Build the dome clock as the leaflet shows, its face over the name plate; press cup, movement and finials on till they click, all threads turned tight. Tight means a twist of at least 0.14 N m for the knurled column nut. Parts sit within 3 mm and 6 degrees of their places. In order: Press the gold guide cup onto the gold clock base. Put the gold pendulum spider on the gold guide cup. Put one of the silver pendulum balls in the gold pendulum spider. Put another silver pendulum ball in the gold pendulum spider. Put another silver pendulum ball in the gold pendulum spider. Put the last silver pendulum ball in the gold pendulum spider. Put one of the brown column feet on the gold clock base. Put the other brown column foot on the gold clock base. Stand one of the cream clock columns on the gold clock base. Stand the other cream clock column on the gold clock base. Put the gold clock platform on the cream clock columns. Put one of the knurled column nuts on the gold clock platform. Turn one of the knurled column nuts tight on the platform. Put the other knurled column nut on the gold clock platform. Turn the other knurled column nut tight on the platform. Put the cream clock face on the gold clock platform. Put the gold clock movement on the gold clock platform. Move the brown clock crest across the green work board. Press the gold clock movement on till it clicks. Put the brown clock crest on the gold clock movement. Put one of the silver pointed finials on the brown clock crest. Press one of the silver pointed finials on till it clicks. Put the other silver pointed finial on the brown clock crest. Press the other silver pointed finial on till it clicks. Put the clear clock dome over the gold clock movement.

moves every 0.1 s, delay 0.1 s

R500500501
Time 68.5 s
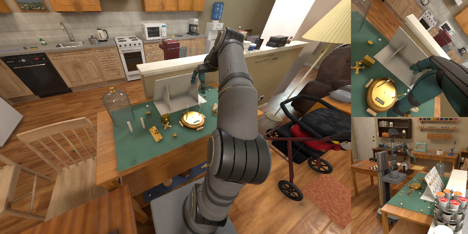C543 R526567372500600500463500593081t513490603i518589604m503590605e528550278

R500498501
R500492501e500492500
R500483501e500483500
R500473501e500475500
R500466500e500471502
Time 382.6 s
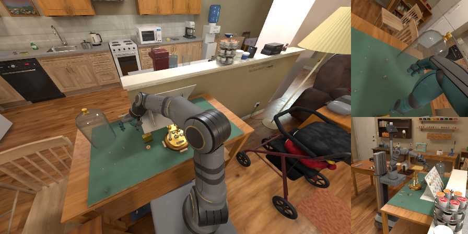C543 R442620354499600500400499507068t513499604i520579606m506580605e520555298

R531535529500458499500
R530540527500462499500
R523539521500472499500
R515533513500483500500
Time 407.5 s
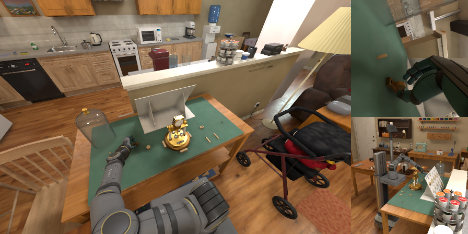C543 R436656356529583548464463586022t513522604i520557605m505556606e470591251

hold
R501499501
R501495501
R501486501
R502472501500501501500t500496500i500504500m500504500
R505455502498504502500t500491500i500509500m500510500
R511440503496508504500t500485500i500514500m500515500
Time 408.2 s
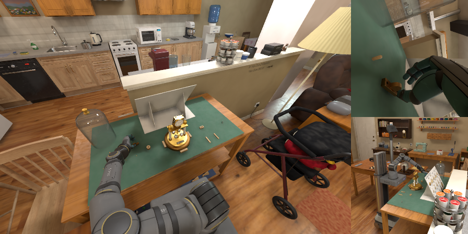C543 R436653356529583548464463586024t513521604i520557605m505557606e471589251

R520432505493515507500t500483500i500517500m500517500
R529430507491522511500t500485500i500515500m500514500
R538432508489529515500
R545435510489533518500e533461523
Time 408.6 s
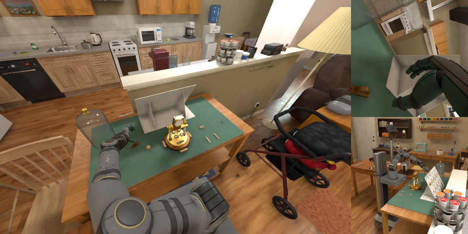C543 R440634357529587540477466591059t513504605i520576606m505576606e478574254

R551439510490536521500
R555443510491538522500
R559447510493539524500
R562452510496539524500
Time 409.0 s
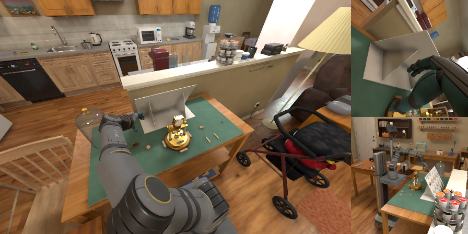C543 R455614359520596520518476595068t513499604i520580606m505579606e488563261

R567459510499539525500
R571467510502538524500
R575477510504537523500
R577487510506535521500
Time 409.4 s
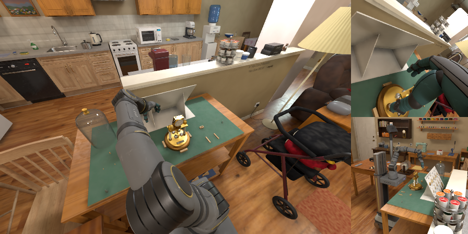C543 R474600362500599513559490580068t513499604i520580606m505579606e496557263

R577497509506531518500
R570505508506525514500
R555513506505518510500
R537515505504511506500
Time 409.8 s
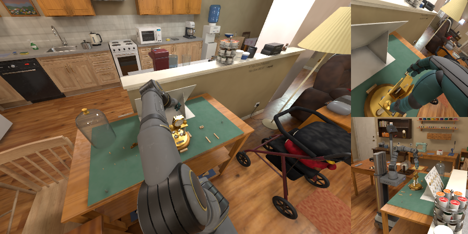C543 R496598365485596522584501554068t513499604i520580606m505579606e500556262

R519512503
hold
hold
hold
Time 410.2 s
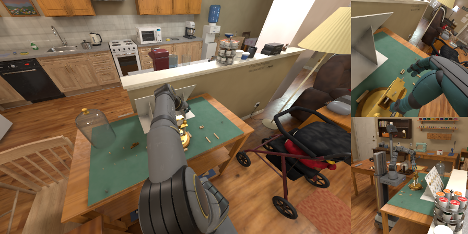C543 R505602366482595526589504546068t513499604i520580606m505579606e501556261

hold
hold
R501500501
R501500502
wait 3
R502507504497500503500
R504514508496499507500
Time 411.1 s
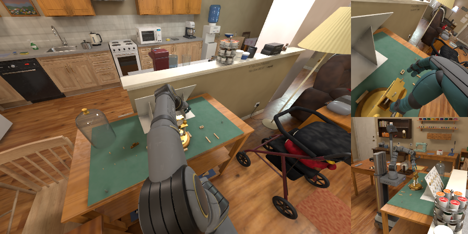C543 R505602366482595527589504546068t513499604i520580606m505579606e501556261

R504521510495498508500
R502524509496498507500
R500523505
R499519503
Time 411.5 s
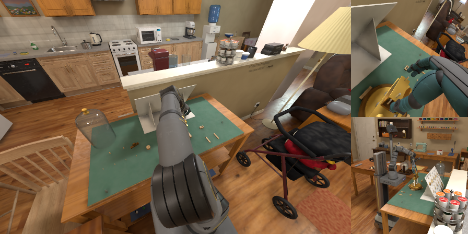C543 R506608368475594522587513547068t513499604i520580606m505579606e504554265

hold
hold
hold
Rt500503500i500498500m500498500
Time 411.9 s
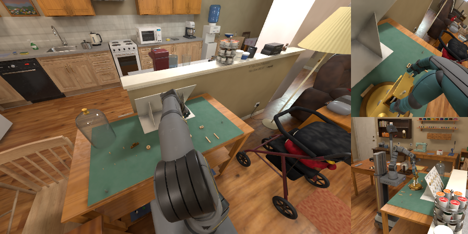C543 R506612369474594521587514547068t513499604i520580606m505579606e505553267

Rt500505500i500496500m500496500
Rt500505500
Rt500505500i500496500m500496500
Rt500505500i500496500m500495500
Rt500505500i500496500m500495500
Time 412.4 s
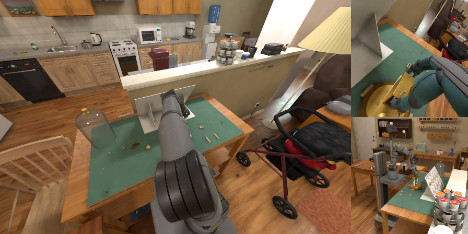C543 R506612369474594521587514547059t513504604i520576606m505575606e505553267

Rt500504500i500496500m500495500
Rt500499500i500496500m500500499
Rt500504500i500499500m500498499
Rt500510500i500498500m500496499
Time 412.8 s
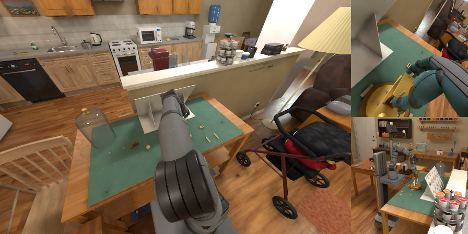C543 R506612369474594521587514547054t513506604i520572606m505572605e505553267

Rt501516499i500496500m500493499
Ri499494500
Ri499493500m500492499
R500499501500501498500
R499498501499501497500t500514499
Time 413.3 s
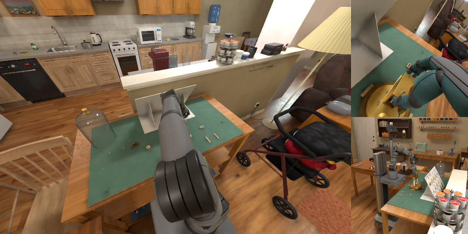C543 R506612369474594521587514547051t513508605i520572606m505572605e505553267

R497496502499502495500
R496494502499502493500
R495493503499503492500
R495493502498503491500
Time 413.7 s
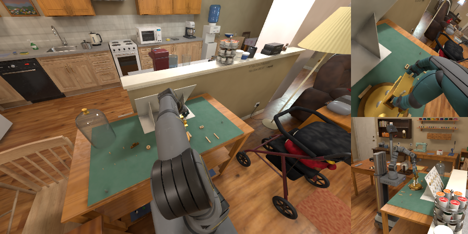C543 R505611369479596521588509546051t513508605i520572606m505572605e504553268

R494495503498503491500
R495496502498503491500
R496498502
R498498501
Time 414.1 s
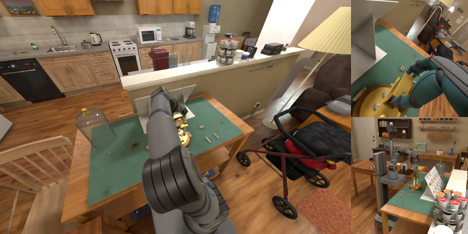C543 R503609370489598519591501542051t513508605i520572606m505572605e500555270

hold
hold
hold
R501500500501500500500
R501502499502501500500
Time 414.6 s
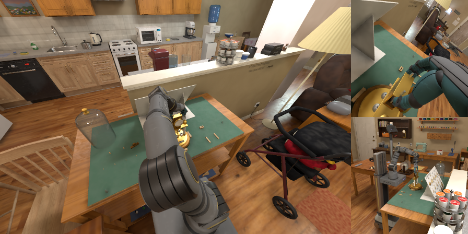C543 R503609370491598519591500542051t513508605i520572606m505572605e499556270

R501503499
R500504499502501501500
R500503500
R500503501
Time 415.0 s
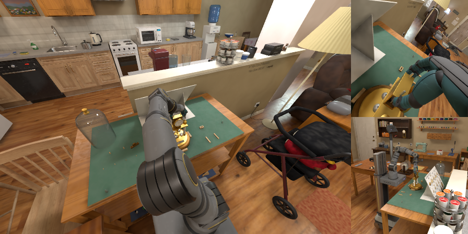C543 R503610369491597521591499541051t513508605i520572606m505572605e498556270

R501502501500500500500
R501503501
R501503500
R501504500
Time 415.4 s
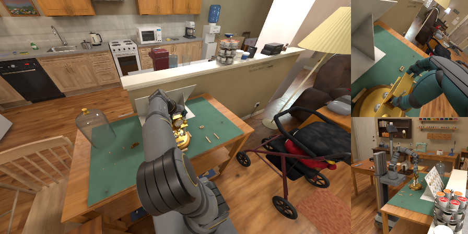C543 R503611369491597522591499541051t513508605i520572606m505572605e498556269

R501504500
hold
R500501501
hold
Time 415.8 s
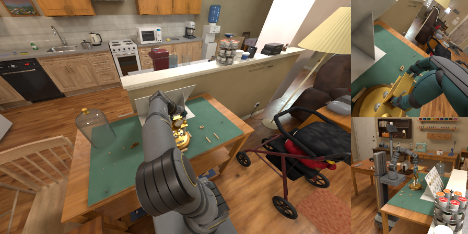C543 R503612369491597522591499541051t513508605i520572606m505572605e497556269

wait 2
R501501501t502522496i500490499m499489498
R501502501t503530493i499486498m499485497
R501504501t503531493i499485498m500484497
R501506501t503531493i499484498m500483497
R501508501t502531493
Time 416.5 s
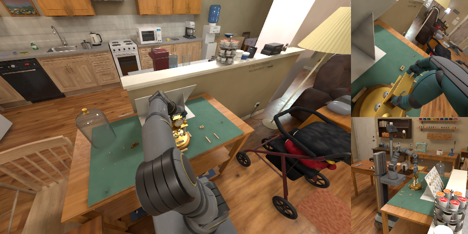C543 R503613369491597522591499541050t513509604i520572605m505571605e497556270

R501509501
R501510501
R500510501
R500510501
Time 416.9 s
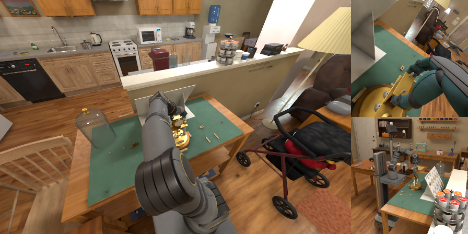C543 R503613370491597522591499541050t514509605i520571605m505571605e497556270

hold
R501506501
R501503501
hold
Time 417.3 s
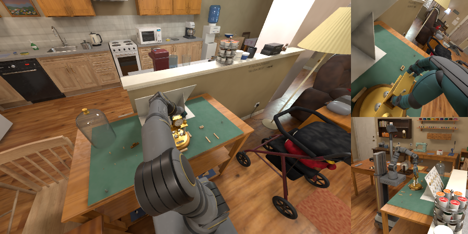C543 R503613370491597522591499541050t514508605i520571605m505571605e497556270

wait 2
R500501501
Rt501525496i499489500m500488498
R500500501t500508500i500496500m500496500
Rt500499500i500501500m500501500
Rt500499500
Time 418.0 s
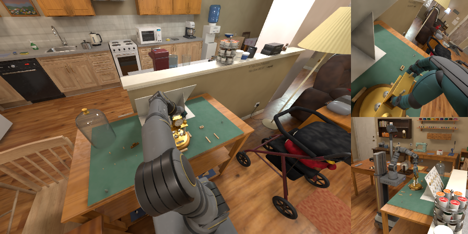C543 R503613369491597522591499541053t514507605i520572605m505572605e497556269

Rt500499500i500502500m500502500
Rt500498500i500502500m500502500
Rt500494500i500505500m500505500
R501500501t499493500i500506500m500507500
Rt499496500i500503500m500504500
Rm500501500
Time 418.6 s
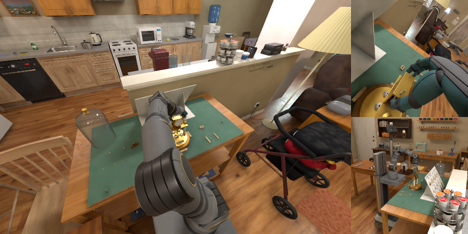C543 R503613369491597521591499541064t514501605i520577605m505577605e497556269

hold
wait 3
R501497501
R501493501
R500488501
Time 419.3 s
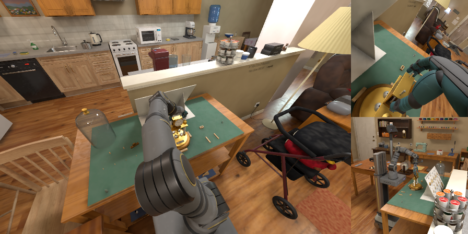C543 R503613369491597522591499541066t513500605i520578605m506578605e497556269

R500483501e507496499
R500474501t499501500
R501464501
R501457501
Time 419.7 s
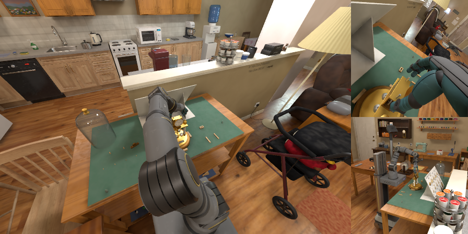C543 R503607369491597522591499541066t513500605i520578605m506578605e499556269

R501453500
R501452500
R501452501
R501452501
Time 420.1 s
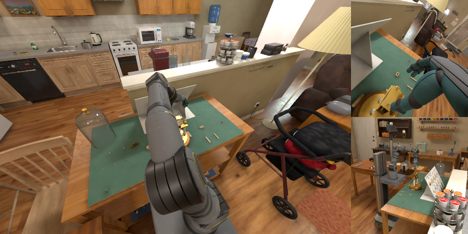C543 R503593369491597522591499541065t512500605i520578605m506578605e501554269

R501455501
R500466501
hold
hold
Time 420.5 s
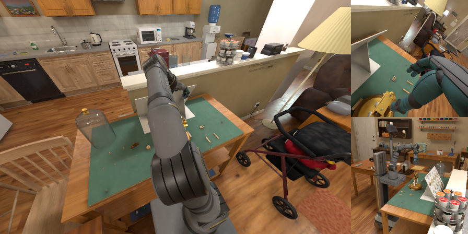C543 R503580369491597522591500541065t512500605i520578605m506578605e503554272

hold
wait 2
R501499500500499500500
R499497499500496500500
R497495497499493500500
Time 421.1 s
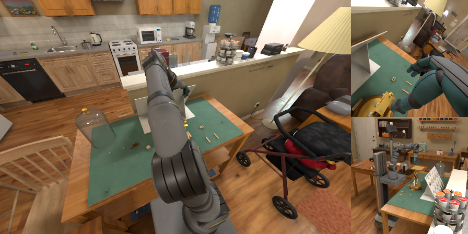C543 R503579369491597521591499541065t512500605i520578605m506578605e503554273

R494492496498488500500
R493490494497483500500e508497490
R492488493497478500500e510497488
R491486491497474499500e513497486
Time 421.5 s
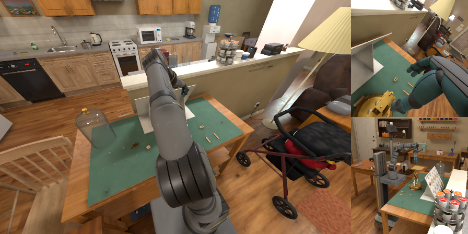C543 R501577368489598519586500550065t512500605i520578605m506578605e506553271

R490486491497470499500e518496487
R490487491497467498500e521495488
R491489492497465498500e523495490
R492492494497463497500e524496493
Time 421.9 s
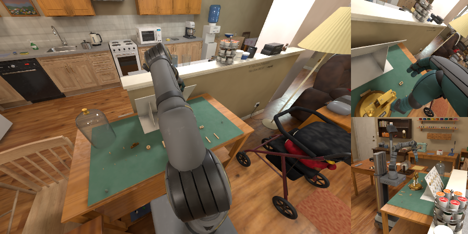C543 R498572365485598512567501574065t512500605i520578605m506578605e510552267

R492496496497462496500e525496496
R492499499498462495500e525496499
R492502500499462495500e524497502
R492506502500463495500e522498505
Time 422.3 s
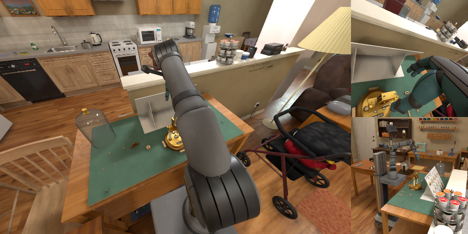C543 R495570362486599503533501594065t512500605i520578605m506578605e518550265

R492509504500465494500e519499507
R491511505501468494500e516498509
R491511506501471494500e513498509
R491511506501475495500e510499509
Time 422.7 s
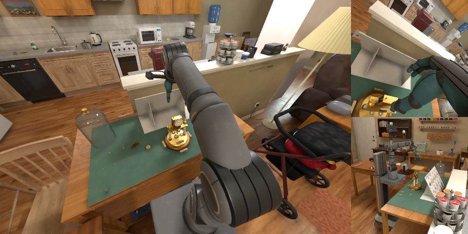C543 R493572363492600499495501600065t512500605i520578605m506578605e524550267

R492511505501478495500e507499508
R494510505501483496500e505500507
R495508503501487497500e504500505
R497505503501492498500
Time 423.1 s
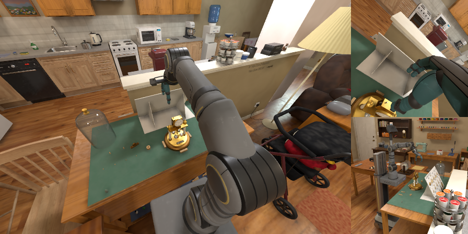C543 R490576364498600499470500595065t512500605i520578605m506578605e527549269

hold
hold
R500500501500499500500
hold
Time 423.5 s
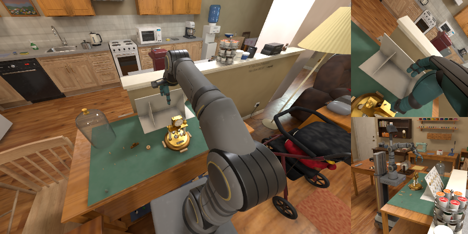C543 R490577365500600500463500593065t512500605i520578605m506578605e527549270

hold
hold
R493506500t500505500i500494500m500495500
R485514498500499500500t500510500i500488500m500489500
R471528497500497500500t500511500i500488500m500488500
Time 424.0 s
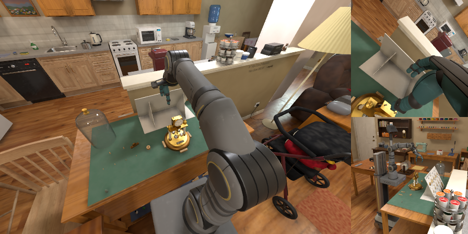C543 R489578365500600500463500593060t512503605i520575605m505576605e527549270

R460538496500495500500t500511500i500488500m500488500
R451547495500492500500t500510500i500488500m500488500
R446551494500491500500t500510500i500495500m500492500
R445553493500490500500t500509500i500495500m500494500
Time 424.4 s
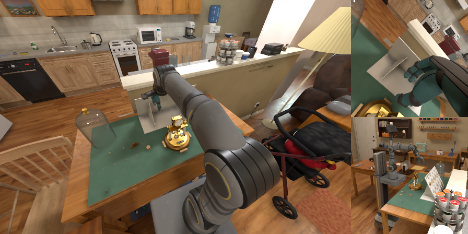C543 R477589363500600500458500591032t512516605i520559605m505560606e526549271

R445552493500489501500t500504500i500497500
R445553493500489501500t500500499i500499500
R445553493500488501500t501507498i499495499m500495498
R448556494500489501500t500502500i500499500m500499500
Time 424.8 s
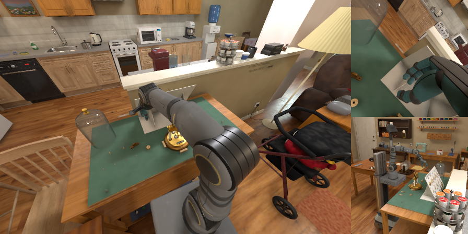C543 R459606361500600500448500585023t513521604i520557605m505556605e523550277

R451558494501489501500t501507499i499496499m500497499
R457563495501490501500t500498501i500501501m500502501
R462566495500491500500i500501500
R470569496500492500500
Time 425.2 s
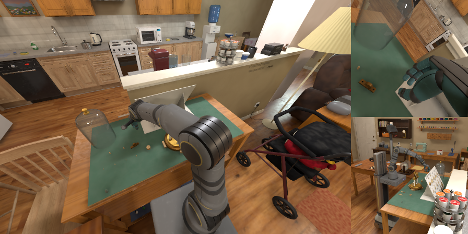C543 R444624359500600500438500579017t513525604i520554605m505555605e516552286

R478568498500493500500
R487559499
R494546500
R498529500
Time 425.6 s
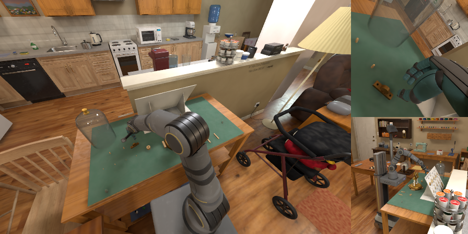C543 R437644358501600500433501574020t513523605i520555605m505556605e508557295

hold
hold
hold
hold
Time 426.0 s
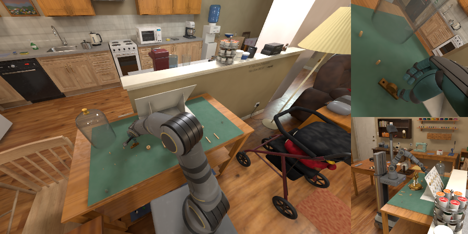C543 R437650358500600500433500574020t513523605i520555605m505556605e504559297

R500505499
R499510496
R498516494
R497519494t500504500i500498500m500497500
R498518496t500503499i500499500m500498499
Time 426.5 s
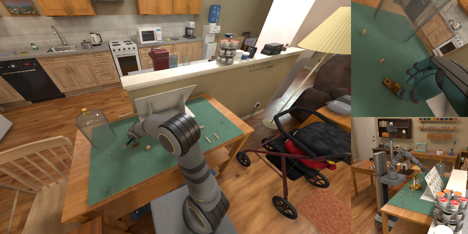C543 R436653357500600500433500574020t513523605i520555605m505556606e503559297

R499514498t500507498i500498499m500496498
Rt499500500i500499500m500499500
R501504500t500503500m500499500
Rt501506499i500498500m500497500
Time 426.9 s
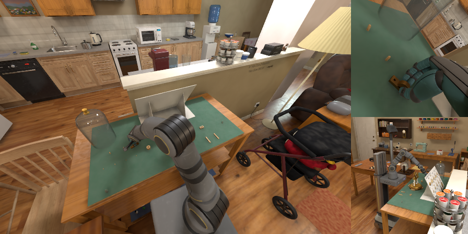C543 R436657356500600500433500574013t513527604i520553605m505553605e500561297

Rt500500501i500499500m500499500
Rt500502501i500496501m500496501
Rt499502501m500496501
Rt500504500i500495500m500495500
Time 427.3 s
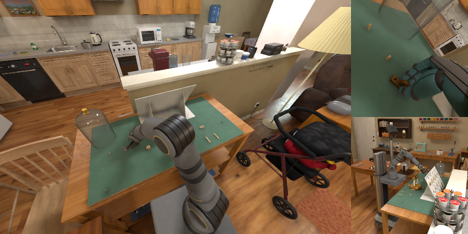C543 R436658356500600500433500574008t513530605i520551606m505550605e500561298

Rt500504500i500493500m500499500
Rt500500499m500500499
Rt500506498i499497498m500497498
Rt501510496i499497497m499494497
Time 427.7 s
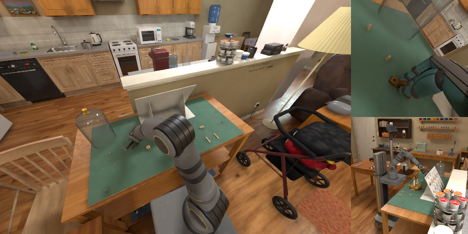C543 R436658356500600500433500574006t512530605i521547607m506549606e500561298

R501498501t502512497i499498498
R501491501t502510497m500496499
R501480501i499496499
R503464501500501501500t501509497i499495498m500495498
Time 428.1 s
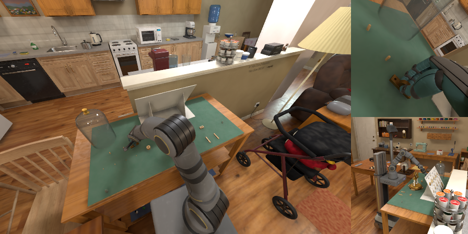C543 R436657356500600500433500574004t513532605i520548606m505548605e500561297

R506449501
R513438503500503500500
R519433504500504500500
R528434506500506500500
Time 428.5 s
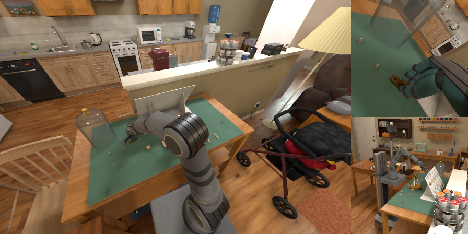C543 R438642357500600500434499575004t513532605i520548605m506548605e507556294

R535437507500507500500
R544443509499507500500
R551448510499508500500
R557455511499508499500
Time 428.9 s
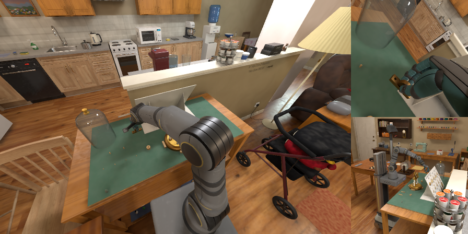C543 R448622359499600500440499580004t513532605i520548605m506548605e516552286

R561460512500509499500
R563464513500509499500
R565465513500509500500
R565466513500509500500
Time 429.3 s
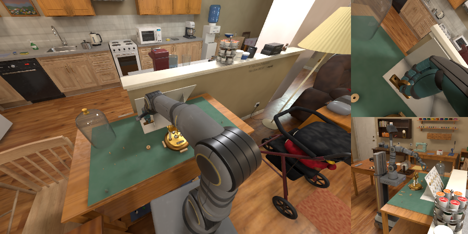C543 R467610362500600500447500585004t513532605i520548605m506548605e523550277

R566467513500508500500
R566471514499508500500
R565476514499507500500
R559488512
